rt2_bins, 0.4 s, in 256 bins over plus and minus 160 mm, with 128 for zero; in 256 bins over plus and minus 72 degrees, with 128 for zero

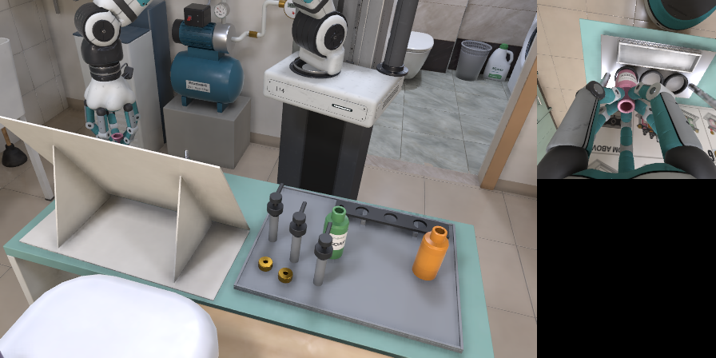R 575 -245 115, 1 0 -100, 54 84 0, 19, tips 0 -18 145, 17 -6 146, 10 14 146, -11 14 146, -17 -6 145. Base. Camera 1134 447 634, -71 -38 -60, -50 86 5

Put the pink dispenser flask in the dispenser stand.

0 128 128 129 128 128 128 220 128 119 132 141 123 135 134 140 135 121 139 135 115 124 135 128 128 128
